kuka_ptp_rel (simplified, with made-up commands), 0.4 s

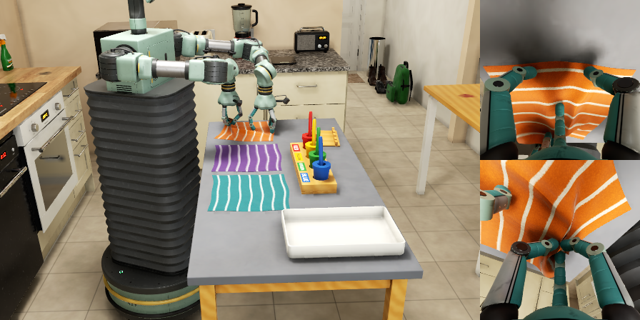R joints 87 -13 -103 96 -122 93 59, 333 162 30, 0 0 -100, -93 -38 0, 3, tips 0 -11 143, 7 4 142, -7 4 142. L joints 81 39 -94 103 -129 99 -4, 486 193 19, -1 0 -100, 79 -61 0, 84, tips 0 50 146, 43 -25 146, -44 -26 146. Torso joints 386. Base. Camera 1113 -1667 739, -34 85 -41, 93 36 -3

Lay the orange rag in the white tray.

R: PTP_REL {A1 -0.01, A2 -0.02, A3 -0.01, A4 -0.08, A5 0.03, A6 0.00, A7 -0.06}
R: GRIP(20.9)
L: PTP_REL {A1 -0.21, A2 0.00, A3 -0.06, A4 -0.21, A5 -0.05, A6 -0.25, A7 -0.07}
L: GRIP(78.2)
L: SET_thumb({thumb_x 0.0, thumb_y -4.1, thumb_z -0.5})
L: SET_index({index_x -5.4, index_y 3.2, index_z -0.2})
L: SET_middle({middle_x 5.6, middle_y 2.9, middle_z -0.6})
